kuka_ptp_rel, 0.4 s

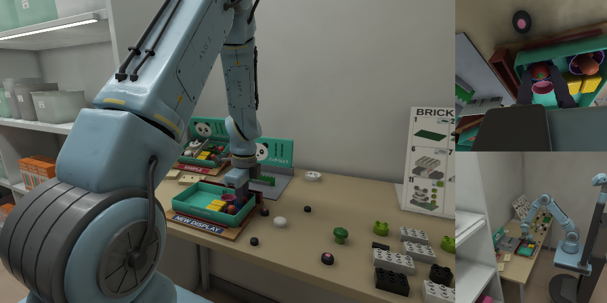R joints 2 37 9 118 -20 30 98, 507 38 46, 0 0 -100, -100 0 0, 27. Torso joints 523. Base. Camera -58 -221 367, 84 46 -30, 47 -88 -3

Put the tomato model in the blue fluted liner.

GRIP(37.5)
